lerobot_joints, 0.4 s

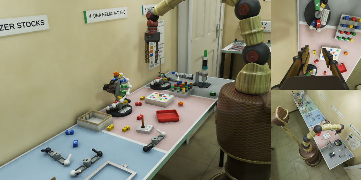R joints 27 16 26 77 10 64 70, 600 -236 226, 3 16 -99, -98 19 1, 44. Torso joints 164. Base. Camera 322 1284 603, 24 -91 -35, -97 -23 -5
{"j1.pos": 26.6, "j2.pos": 16.0, "j3.pos": 26.1, "j4.pos": 77.2, "j5.pos": 9.9, "j6.pos": 63.7, "j7.pos": 69.9, "grip.pos": 33, "t1.pos": 163.9, "forward.pos": 0.0, "left.pos": 0.0, "turn_left.pos": 0.0}

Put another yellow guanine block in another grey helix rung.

{"j1.pos": 15.5, "j2.pos": 17.4, "j3.pos": 30.4, "j4.pos": 80.3, "j5.pos": 4.3, "j6.pos": 52.0, "j7.pos": 84.3, "grip.pos": 33, "t1.pos": 163.9, "forward.pos": -0.1, "left.pos": 0.0, "turn_left.pos": 0.0}
